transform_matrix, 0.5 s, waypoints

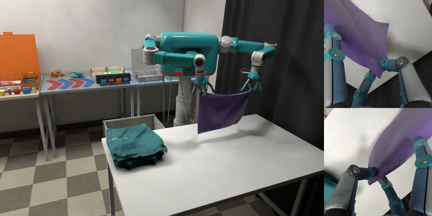R 453 -2 1133, -5 20 -98, 98 22 0, 0, tips 0 -7 120, 75 0 122, 0 5 119, -75 0 122. L 371 365 1133, 0 -1 -100, -98 -21 0, 0, tips 0 8 120, 83 0 119, 0 -2 118, -75 0 122. Base. Camera 1773 -472 1615, -91 15 -39, 15 99 3
right matrix: -0.213 0.976 -0.046 0.453 0.954 0.218 0.205 -0.002 0.210 0.000 -0.978 1.133; gripper: 0.000; thumb: 0.000 -0.007 0.120; index: 0.075 0.000 0.122; middle: 0.000 0.005 0.119; ring: -0.075 0.000 0.122
left matrix: 0.211 -0.978 -0.003 0.371 -0.977 -0.211 -0.008 0.365 0.007 0.004 -1.000 1.133; gripper: 0.000; thumb: 0.000 0.008 0.120; index: 0.083 0.000 0.119; middle: 0.000 -0.002 0.118; ring: -0.075 0.000 0.122
base: 0.000 0.000 0.000

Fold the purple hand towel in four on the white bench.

right matrix: -0.213 0.976 -0.046 0.453 0.954 0.218 0.206 -0.002 0.211 0.000 -0.978 1.134; thumb: 0.000 0.008 0.109; middle: 0.000 -0.018 0.101
left matrix: 0.212 -0.977 -0.003 0.371 -0.977 -0.212 -0.009 0.366 0.008 0.005 -1.000 1.133; thumb: 0.000 -0.008 0.108; index: 0.085 0.000 0.117; middle: 0.000 0.019 0.100
